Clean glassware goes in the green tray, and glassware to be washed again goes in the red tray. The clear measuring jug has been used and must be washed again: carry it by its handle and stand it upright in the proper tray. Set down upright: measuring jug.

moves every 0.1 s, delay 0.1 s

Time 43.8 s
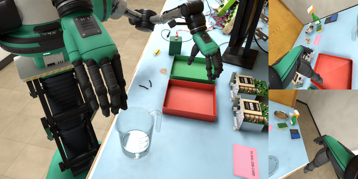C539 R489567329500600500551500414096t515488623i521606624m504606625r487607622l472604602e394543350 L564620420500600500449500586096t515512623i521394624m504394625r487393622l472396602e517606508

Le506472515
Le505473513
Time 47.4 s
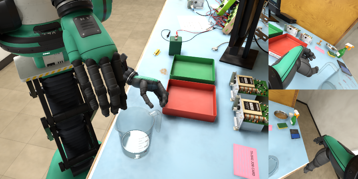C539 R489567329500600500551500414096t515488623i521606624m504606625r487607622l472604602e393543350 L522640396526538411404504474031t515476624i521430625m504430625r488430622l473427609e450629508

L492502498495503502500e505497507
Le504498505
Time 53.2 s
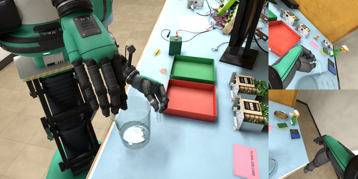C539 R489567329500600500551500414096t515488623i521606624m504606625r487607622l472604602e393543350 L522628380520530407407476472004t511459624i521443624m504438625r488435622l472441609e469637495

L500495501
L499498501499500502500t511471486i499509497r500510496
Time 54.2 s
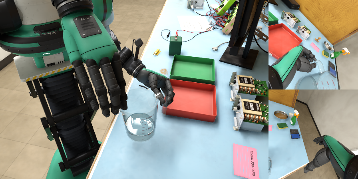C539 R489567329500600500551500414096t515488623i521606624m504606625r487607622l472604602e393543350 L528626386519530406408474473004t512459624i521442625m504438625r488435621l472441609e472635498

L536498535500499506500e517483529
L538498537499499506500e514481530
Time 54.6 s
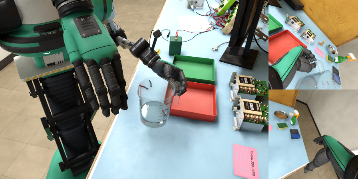C539 R489567329500600500551500414096t515488623i521606624m504606625r487607622l472604602e393543350 L543625400518531407410468472004t512459624i521442625m504437625r487435621l472441609e478629510

L537497539500498502500e506478529
L536498539e505476526
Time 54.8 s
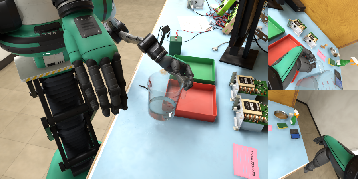C539 R489567329500600500551500414096t515488623i521606624m504606625r487607622l472604602e393543350 L551625408518531407410467472004t513459624i521442625m504437625r487435621l472441609e480624516

L535499538e504476524
L534500537499499501500t513471485m501508497e504476521
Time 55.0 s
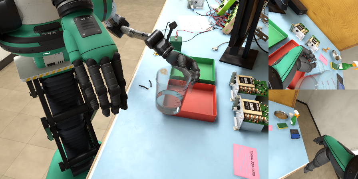C539 R489567329500600500551500414096t515488623i521606624m504606625r487607622l472604602e393543350 L558625415519532407410467470004t513459624i521442625m504437625r487435621l472441609e481620521

L532500534e505478518
L528500530e506480515
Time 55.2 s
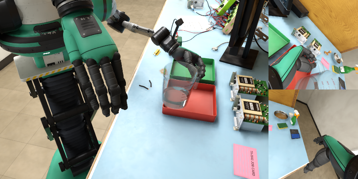C539 R489567329500600500551500414096t515488623i521606624m504606625r487607622l472604602e393542350 L565625423519531407411466470004t513459624i521442625m504437625r487435621l472441609e482615525

L524500526e506482512
L520500522500499500500e505484510
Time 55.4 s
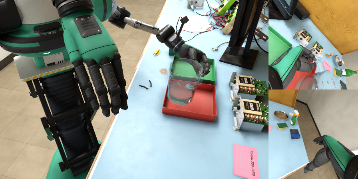C539 R489567329500600500551500414096t515488623i521606624m504606625r487607622l472604602e393543350 L571625428519531407411467470004t513459624i521442625m505437625r487435621l472441609e484610528

L516500518
L512500514499499501500
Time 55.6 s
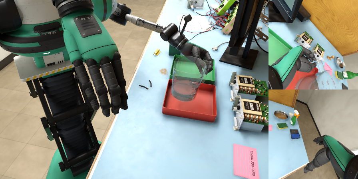C539 R489567329500600499551500414096t515488623i521606624m504606625r487607622l472604602e393542350 L575626433520531407410467470004t513459624i521442625m505437625r487435621l472441609e485607530

L508499509
L503499505t514471485e499501500
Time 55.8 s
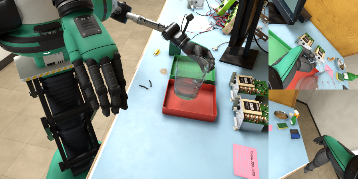C539 R489567329500600499551500414096t515488623i521606624m504606625r487607622l472604602e393542350 L577626435520531407411467470004t513459624i521442625m505437625r487435621l472441609e485605532

Le499503499
L499499500
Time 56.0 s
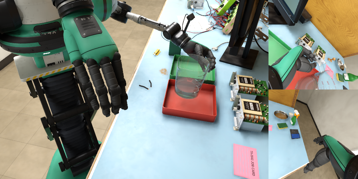C539 R489567329500600499551500414096t515488623i521606624m504606625r487607622l472604602e393543350 L578626436520531407411467469004t514459624i521442625m505437625r487435621l472441609e485605532

hold
hold
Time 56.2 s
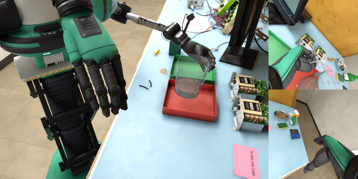C539 R489567329500600500551500414096t515488623i521606624m504606625r487607622l472604602e393543350 L578626436520531407411467469004t514459624i521442625m505438624r487435621l472441609e485606531

hold
hold
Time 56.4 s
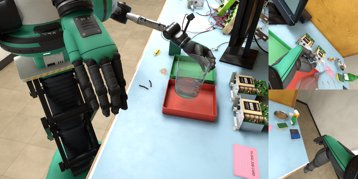C539 R489567329500600500551500414096t515488623i521606624m504606625r487607622l472604602e394543350 L578626436520531407411467469004t514459624i521442625m505438624r487435621l472441609e485606531

L499500499
hold
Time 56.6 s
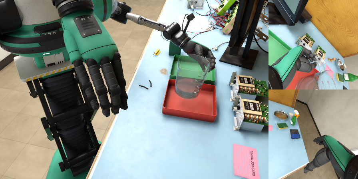C539 R489567329500600499551500414096t515488623i521606624m504606625r487607622l472604602e394543350 L578626436520531407411467469004t514459624i521442625m505438624r487435621l472441609e485606531

hold
hold
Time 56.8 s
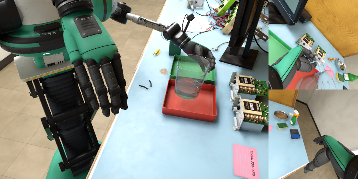C539 R489567329500600499551500414096t515488623i521606624m504606625r487607622l472604602e394543350 L578626436520531407411467469004t514459624i521442625m505438624r487435621l472441609e485606531

L498504501499500499500t515471484m500509496
L496510501499500497500
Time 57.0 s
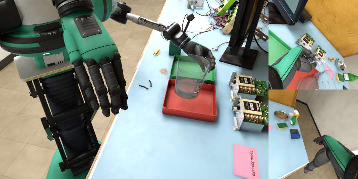C539 R489567329500600499551500414096t515488623i521606624m504606625r487607622l472604602e394543350 L578626436520531407411467469004t514459624i521442625m505438624r487435621l472441609e485606531

L496516501499500497500
L497518500
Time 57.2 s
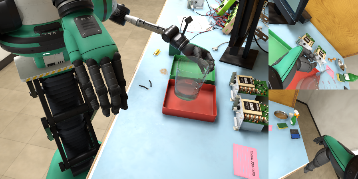C539 R489567329500600499551500414096t515488623i521606624m504606625r487607622l472604602e394543350 L577629436521530407410470469004t515459624i521442625m505438624r487436621l472441609e483608531

L499519500499500500500
L499517500
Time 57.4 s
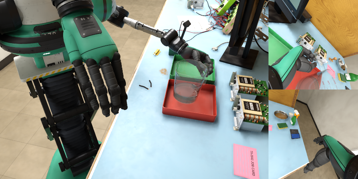C539 R489567329500600499551500414096t515488623i521606624m504606625r487607622l472604602e394543350 L576633436522530407409471470004t515459624i521442625m505438624r487436621l472441609e481610530

L499515500
L499512500
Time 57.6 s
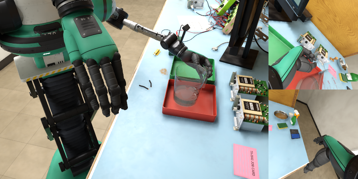C539 R489567329500600499551500414096t515488623i521606624m504606625r487607622l472604602e394543350 L576637436522529407409471470004t515459624i521442625m505438624r487436621l472441609e480612529

L499508500500500500500
L500505500501500498500
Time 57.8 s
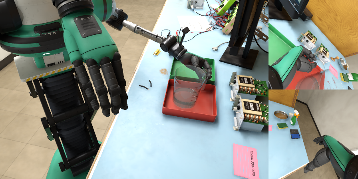C539 R489567329500600499551500414096t515488623i521606624m504606625r487607622l472604602e394543350 L576639436522529407409471470004t515459624i521442625m505438624r487436621l472441609e480613528

L499502500502500496500e496504497
L499500500503500495500
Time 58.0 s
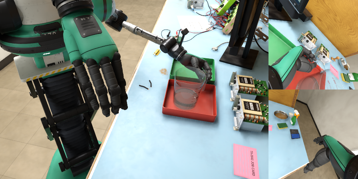C539 R489567329500600499551500414096t515488623i521606624m504606625r487607622l472604602e394543350 L576640436522530407408474469004t515459624i521442625m505438624r487436621l472441609e479614527

hold
hold
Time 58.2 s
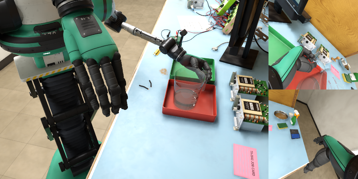C539 R489567329500600499551500414096t515488623i521606624m504606625r487607622l472604602e393543350 L576640436524531408407478469004t516458623i521441625m505438624r487437621l472441609e478615526

hold
hold
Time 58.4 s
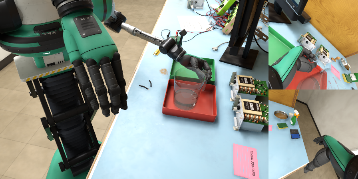C539 R489567329500600499551500414096t515488623i521606624m504606625r487607622l472604602e393543350 L576640436524531408407479469004t516458623i521441625m505438624r487437621l472441609e478615526

hold
L500498500t512472485
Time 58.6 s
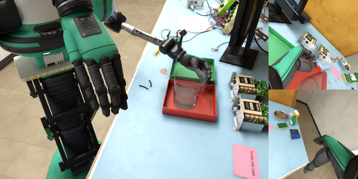C539 R489567329500600499551500414096t515488623i521606624m504606625r487607622l472604602e393543350 L576640436524531408407479469004t517458623i521441625m505438624r487437621l472441609e478615526

hold
hold
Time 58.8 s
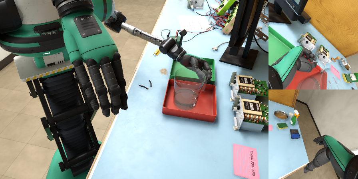C539 R489567329500600499551500414096t515488623i521606624m504606625r487607622l472604602e393543350 L576640436524531408407479469004t517458623i521441625m505438624r487437621l472441609e478615526

hold
L500499500500500499500t506485494i499506498m500504499r500503499
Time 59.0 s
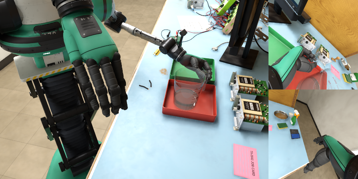C539 R489567329500600500551500414096t515488623i521606624m504606625r487607622l472604602e393543350 L577640436524531408407479469004t517458623i521441625m505438624r487437621l472441609e478615526

Lt500501500i500501500m500501500r500501500
Li500499500m500499500r500499500l500499500
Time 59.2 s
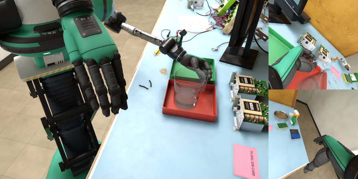C539 R489567329500600499551500414096t515488623i521606624m504606625r487607622l472604602e393543350 L577640436524531408407480469005t516459624i521441625m505438624r487436621l472441609e478615526

Lt501501500i500498500m500498500r500498500l500498500
Lt501501500i500497500m500497500r500497500l500497500
